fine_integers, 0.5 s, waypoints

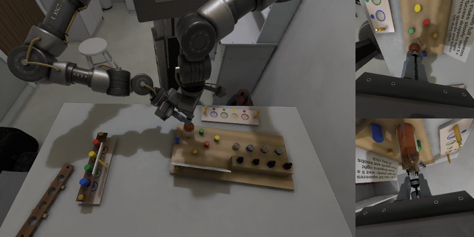R 479 -73 137, 52 68 -53, -79 61 0, 20. L 481 -71 173, 0 0 -100, 79 -62 0, 4. Base. Camera 799 -193 666, -53 13 -84, 25 97 -1
47925,-7340,13749,-9631,19478,5354,2030,48091,-7124,17255,-28226,-13772,-1,391,0,0,0

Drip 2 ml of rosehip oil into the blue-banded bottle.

47962,-7235,13672,-9597,19544,5300,0,48066,-7146,17174,-28233,-13756,2,2591,10,0,0
